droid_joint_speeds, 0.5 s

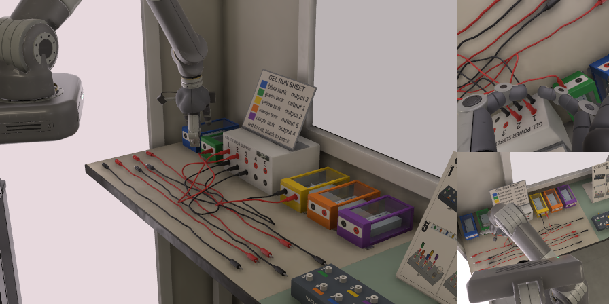R joints -53 51 -11 101 13 29 -60, 460 400 884, 5 6 -100, 16 98 6, 16, tips 0 -21 158, 30 124 157, 0 18 161, -30 123 159. Torso joints 888. Base. Camera 293 -1493 1590, 13 92 -36, 99 -14 -1

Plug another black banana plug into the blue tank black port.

[-0.66, 0.11, -0.26, 0.16, 0.58, -0.09, 1.32, 0.90, 0.000, 0.000, 0.000, 0.000, 0.000, 0.000, 0.000, 0.000, 0.000, 0.000, 0.000, 0.000, 0.000, 0.000, 0.000, 0.000]
